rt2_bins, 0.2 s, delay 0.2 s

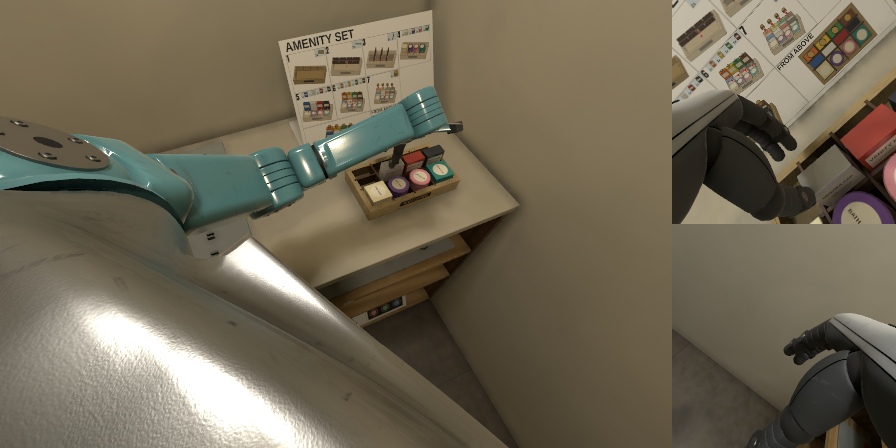R 138 -321 731, 0 0 -100, 88 -48 0, 96, tips 15 -12 123, 21 106 124, 4 106 125. L 558 282 957, 0 -1 -100, -50 -87 1, 40, tips 16 -19 124, 24 -74 126, 6 -73 125. Base. Head 40 58. Camera 86 44 1469, 40 34 -85, 65 -76 0

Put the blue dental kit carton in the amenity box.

0 128 128 128 128 128 128 0 128 128 128 128 128 128 128 128 128 102 155 130 124 119 150 141 128 128 128 128 128 128 128 128 128 128 128 128 128 128
